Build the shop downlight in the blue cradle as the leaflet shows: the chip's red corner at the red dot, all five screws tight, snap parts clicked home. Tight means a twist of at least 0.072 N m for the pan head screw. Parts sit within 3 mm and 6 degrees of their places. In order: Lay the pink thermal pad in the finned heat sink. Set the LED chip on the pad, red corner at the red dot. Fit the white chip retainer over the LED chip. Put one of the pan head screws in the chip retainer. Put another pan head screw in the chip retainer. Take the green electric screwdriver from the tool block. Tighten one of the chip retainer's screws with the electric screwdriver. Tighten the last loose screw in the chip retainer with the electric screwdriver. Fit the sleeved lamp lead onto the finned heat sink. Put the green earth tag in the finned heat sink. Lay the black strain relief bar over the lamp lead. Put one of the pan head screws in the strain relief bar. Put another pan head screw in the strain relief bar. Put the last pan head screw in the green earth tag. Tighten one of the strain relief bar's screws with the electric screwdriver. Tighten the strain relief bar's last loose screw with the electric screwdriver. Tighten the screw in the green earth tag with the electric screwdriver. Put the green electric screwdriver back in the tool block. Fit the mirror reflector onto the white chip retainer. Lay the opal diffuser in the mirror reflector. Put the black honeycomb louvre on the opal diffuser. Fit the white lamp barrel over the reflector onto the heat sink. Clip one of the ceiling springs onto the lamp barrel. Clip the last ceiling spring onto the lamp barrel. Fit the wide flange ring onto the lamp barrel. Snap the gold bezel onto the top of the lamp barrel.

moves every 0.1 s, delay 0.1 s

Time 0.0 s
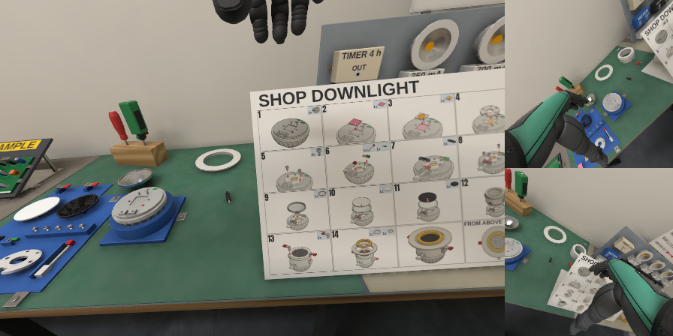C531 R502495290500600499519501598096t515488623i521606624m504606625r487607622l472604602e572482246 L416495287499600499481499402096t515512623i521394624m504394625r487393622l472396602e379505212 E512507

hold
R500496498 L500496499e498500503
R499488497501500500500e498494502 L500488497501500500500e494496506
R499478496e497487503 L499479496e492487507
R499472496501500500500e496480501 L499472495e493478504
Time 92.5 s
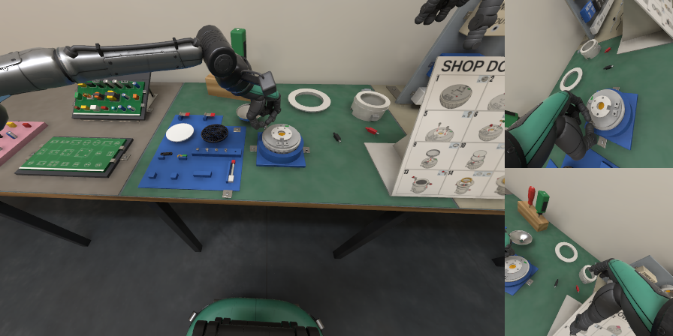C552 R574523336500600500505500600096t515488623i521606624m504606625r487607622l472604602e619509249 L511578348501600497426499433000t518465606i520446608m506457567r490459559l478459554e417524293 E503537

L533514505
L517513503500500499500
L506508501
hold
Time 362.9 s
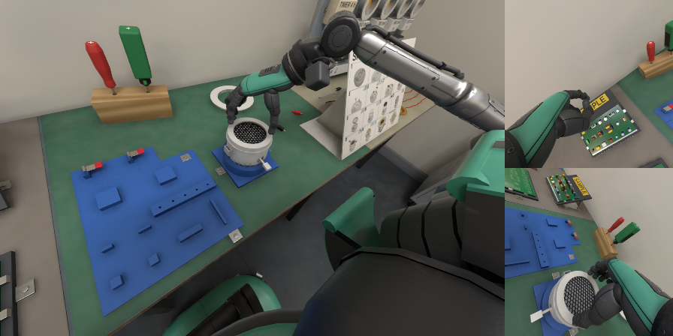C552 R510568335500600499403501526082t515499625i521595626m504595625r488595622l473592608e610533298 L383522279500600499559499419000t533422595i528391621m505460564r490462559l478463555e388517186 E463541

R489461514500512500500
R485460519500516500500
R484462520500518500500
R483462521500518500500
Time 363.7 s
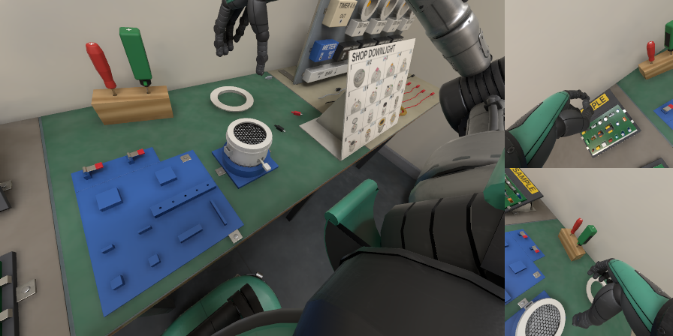C552 R499538349500600499421501562082t515499625i521595626m504595625r488595622l473592608e594524315 L383522279500600499559499419000t533422595i528391621m505460564r490462559l478463555e388517186 E463541

R485467519500517500500e471480514
R487472516500513500500
R491480512501510500500
R495489506
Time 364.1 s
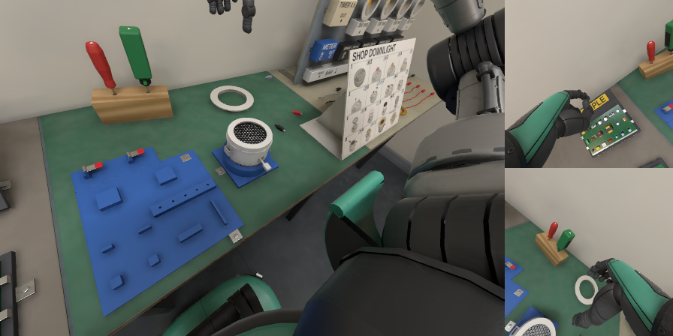C552 R494525356500600499437501578082t515499625i521595626m504595625r488595622l473592608e583515320 L383522279500600499559499419000t533422595i528391621m505460564r490462559l478463555e388517186 E463541

hold
hold
hold
hold
hold
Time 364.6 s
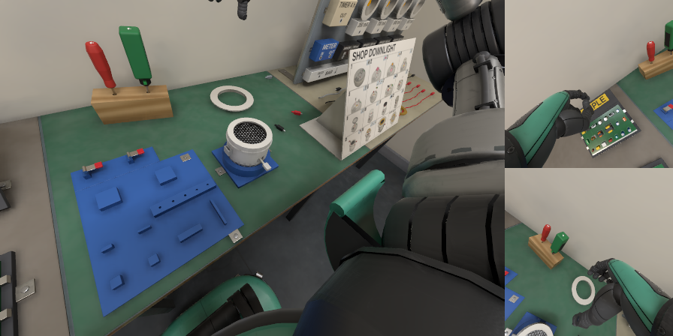C552 R492522358500600500441500581082t515499625i521595626m504595625r488595622l473592608e580513321 L383522279500600499559499419000t533422595i528391621m505460564r490462559l478463555e388517186 E463541

R501500499
hold
hold
R500500500
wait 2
B500497500
B500490500
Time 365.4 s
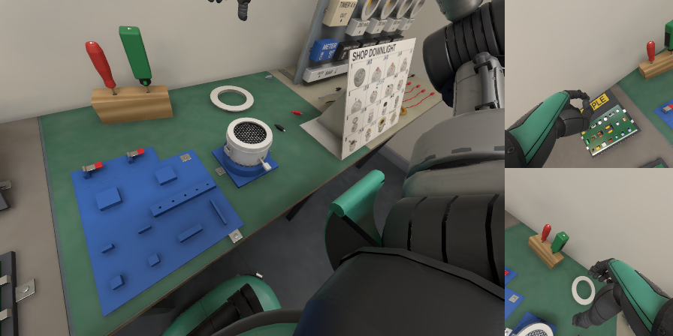C552 R492522358500600500441500581082t515499625i521595626m504595625r488595622l473592608e580513321 L383522279500600499559499419000t533422595i528391621m505460564r490462559l478463555e388517186 E463541

B500478500
B500466499
B500455499
B501447499
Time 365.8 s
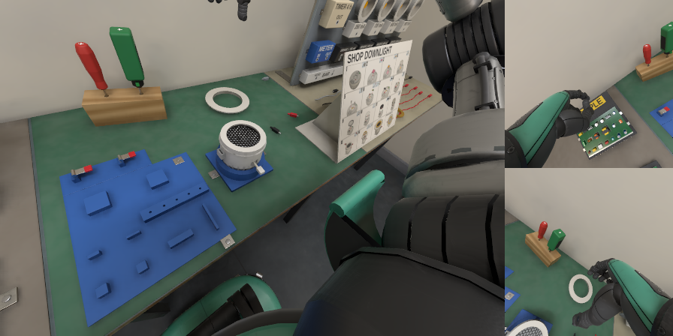C552 R492522358501600500441500581082t515499625i521595626m504595625r488595622l473592608e581513322 L383522279501600500559499419000t533422595i528391621m505460564r490462559l478463555e389517187 E463541

B501441499
B501438499
B500436499
B500437499
